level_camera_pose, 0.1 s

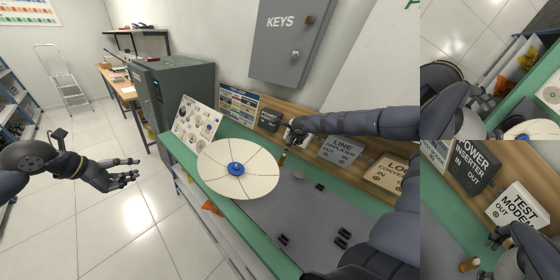R 403 475 556, 0 100 0, 58 1 81, 42, tips 15 18 125, 24 75 125, 6 75 126, -10 40 66, -21 39 59. L -251 358 312, 80 31 51, 34 -94 4, 41, tips 15 -19 125, 23 -75 126, 7 -75 125, -10 -40 66, -21 -39 60. Base. Camera 1470, 0 61 79, 100 0 0
R601619389500600500558501581042t500500500i500500500m500500500r500500500l500500500 L437589328580531551534406504041t500500500i500500500m500500500r500500500l500500500 B500500500

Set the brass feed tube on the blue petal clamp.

R602625389500600500560501580042i500500501m500499499r500500499l500500499 L437589328581531551534406504041l501500499
